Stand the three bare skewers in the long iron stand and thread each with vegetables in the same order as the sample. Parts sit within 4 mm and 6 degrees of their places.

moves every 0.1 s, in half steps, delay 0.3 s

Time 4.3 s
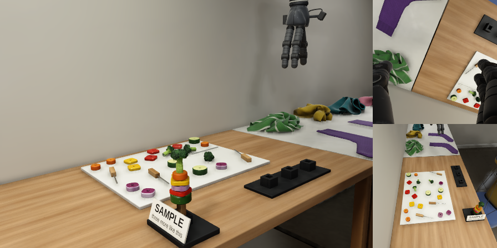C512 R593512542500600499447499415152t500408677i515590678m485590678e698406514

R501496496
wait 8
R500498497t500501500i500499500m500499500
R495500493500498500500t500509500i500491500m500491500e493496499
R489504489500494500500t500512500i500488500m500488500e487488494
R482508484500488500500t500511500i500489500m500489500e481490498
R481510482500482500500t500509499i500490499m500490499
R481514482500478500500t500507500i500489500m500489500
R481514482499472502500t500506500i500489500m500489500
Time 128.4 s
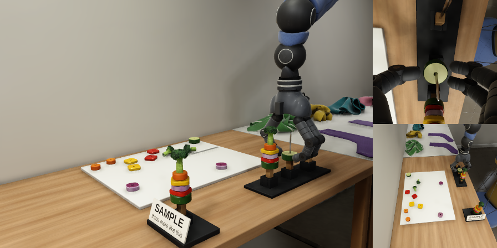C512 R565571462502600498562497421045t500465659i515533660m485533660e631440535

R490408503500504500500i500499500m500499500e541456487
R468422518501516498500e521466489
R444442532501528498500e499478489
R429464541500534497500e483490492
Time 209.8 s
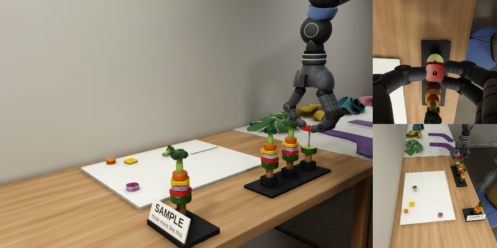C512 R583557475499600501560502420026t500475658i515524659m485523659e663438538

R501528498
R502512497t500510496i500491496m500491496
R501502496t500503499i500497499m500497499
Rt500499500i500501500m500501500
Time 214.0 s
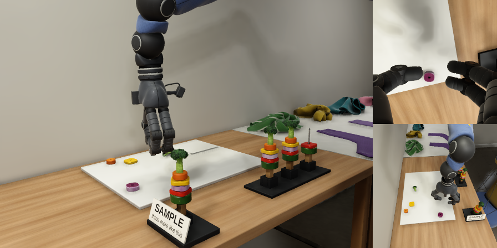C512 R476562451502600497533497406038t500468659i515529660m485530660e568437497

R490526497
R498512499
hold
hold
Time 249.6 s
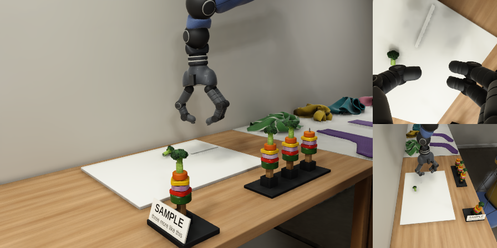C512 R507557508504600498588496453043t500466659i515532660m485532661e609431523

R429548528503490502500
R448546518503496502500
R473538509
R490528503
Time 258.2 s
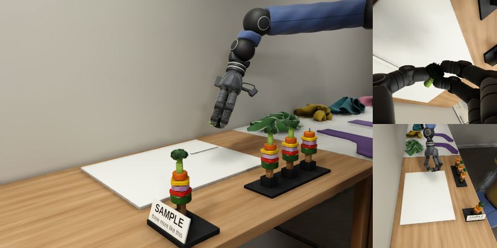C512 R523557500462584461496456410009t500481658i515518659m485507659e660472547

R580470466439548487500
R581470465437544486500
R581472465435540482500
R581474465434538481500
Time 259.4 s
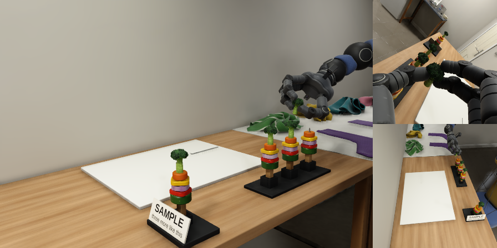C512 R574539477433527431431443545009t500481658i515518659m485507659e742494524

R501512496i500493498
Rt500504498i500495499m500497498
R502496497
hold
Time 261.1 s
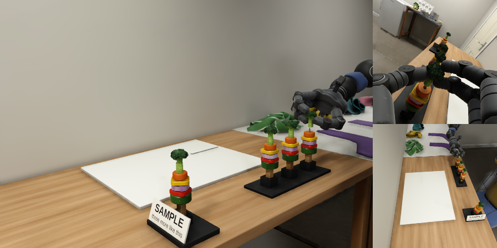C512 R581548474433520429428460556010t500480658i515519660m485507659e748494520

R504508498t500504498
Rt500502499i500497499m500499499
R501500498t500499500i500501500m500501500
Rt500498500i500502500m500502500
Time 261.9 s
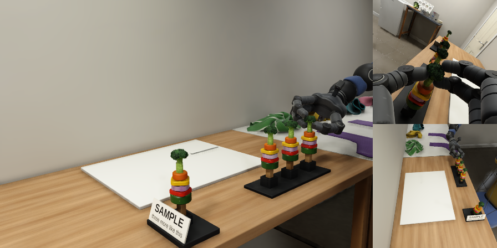C512 R581551474433520429428460556013t500479658i515520661m485509659e747494521

Rt500494501i500505500m500515501
Rt500498500i500501500m500508501
hold
hold
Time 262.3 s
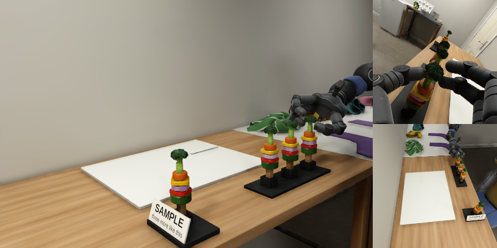C512 R581551474433520429428460556031t500471659i515528660m485521659e747494521

Rt500501500
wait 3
R514492511
R531484529
R547468544e549502460
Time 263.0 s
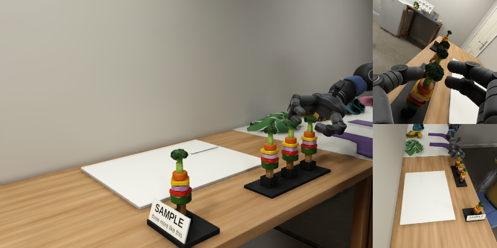C512 R581551474433520429428460556037t500470659i515530660m485528660e747494521

R555450553e557508451
R554430555
R547414550
R536416536
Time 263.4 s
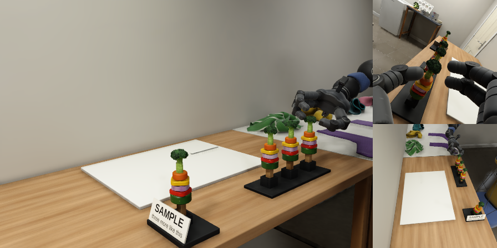C512 R587548481433520429428460556037t500470659i515530660m485528660e753494516

R525430523
R513458510
hold
hold
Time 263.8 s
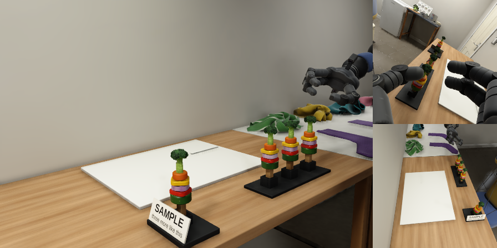C512 R597532492433521429428460556037t500470659i515530660m485529660e764495506

hold
hold
hold
hold
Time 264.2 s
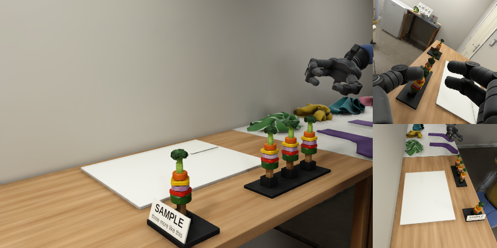C512 R599527493433520429428460556037t500470659i515530660m485529660e765495505

hold
hold
hold
hold
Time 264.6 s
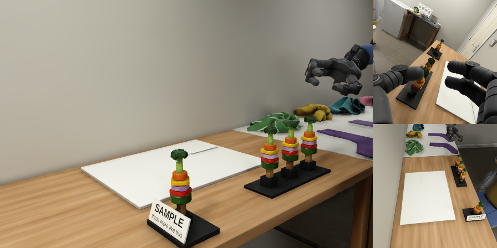C512 R599527493433520429428459556037t500470659i515530660m485529660e765495505

hold
hold
hold
hold
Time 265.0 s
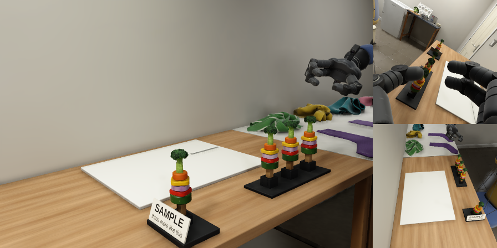C512 R599527493433520429428459556037t500470659i515530660m485529660e765495505

done
